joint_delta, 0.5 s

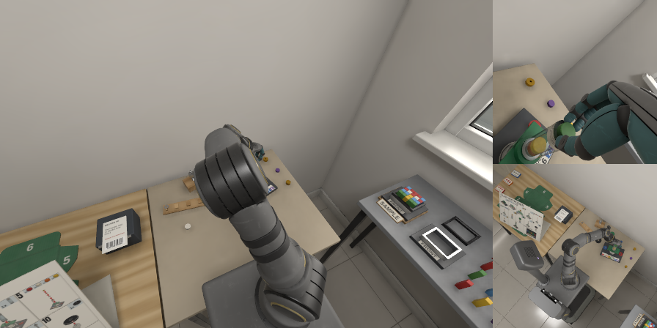R joints -42 28 -50 109 -24 41 91, 487 -111 184, 4 -3 -100, 24 -97 3, 16, tips 13 24 104, 18 53 105, 3 53 105. Torso joints 578. Base. Camera 12 127 749, 62 -27 -74, -40 -92 0

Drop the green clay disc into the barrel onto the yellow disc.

R500500500501500498499501t500499500i500501500m500501500 B500500500
